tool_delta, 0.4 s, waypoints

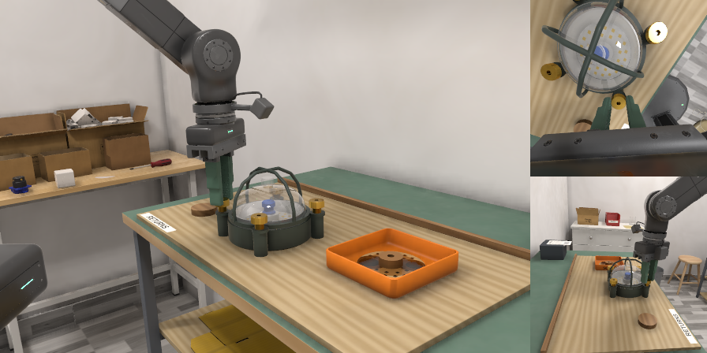R -82 220 769, 0 100 0, -41 0 -91, 23. Camera 298, -1 24 97, 100 5 0

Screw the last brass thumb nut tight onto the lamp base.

R500500500500500511515
